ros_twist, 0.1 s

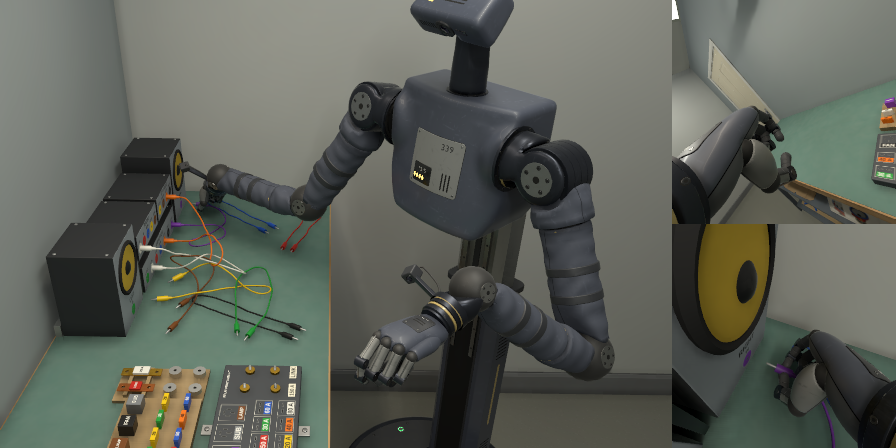R 210 -835 13, 25 -34 -91, -67 -74 9, 0, tips 17 36 105, 19 57 107, 7 45 62, -10 43 56, -22 42 51. L 528 259 264, 57 0 -82, -82 0 -57, 9, tips 18 -30 106, 18 -65 108, 7 -43 74, -10 -40 66, -21 -39 59. Base. Camera 1036 760 929, -57 -66 -48, -76 64 2

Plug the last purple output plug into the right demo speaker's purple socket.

right_twist: {linear: {x: 0.000, y: 0.000, z: 0.000}, angular: {x: 0.00, y: 0.00, z: 0.00}}
right_gripper: {position: 0.001}
right_thumb: {thumb_x: -0.009, thumb_y: -0.035, thumb_z: 0.020}
right_index: {index_x: -0.010, index_y: 0.035, index_z: 0.025}
right_middle: {middle_x: 0.000, middle_y: 0.000, middle_z: 0.000}
right_ring: {ring_x: 0.000, ring_y: 0.000, ring_z: 0.000}
right_little: {little_x: 0.000, little_y: 0.000, little_z: 0.000}
left_twist: {linear: {x: 0.000, y: 0.000, z: 0.000}, angular: {x: 0.00, y: 0.00, z: 0.00}}
left_gripper: {position: 0.009}
left_thumb: {thumb_x: 0.000, thumb_y: 0.000, thumb_z: 0.000}
left_index: {index_x: 0.000, index_y: 0.000, index_z: 0.000}
left_middle: {middle_x: 0.000, middle_y: 0.000, middle_z: 0.000}
left_ring: {ring_x: 0.000, ring_y: 0.000, ring_z: 0.000}
left_little: {little_x: 0.000, little_y: 0.000, little_z: 0.000}
cmd_vel: {linear: {x: 0.000, y: 0.000}, angular: {z: 0.00}}
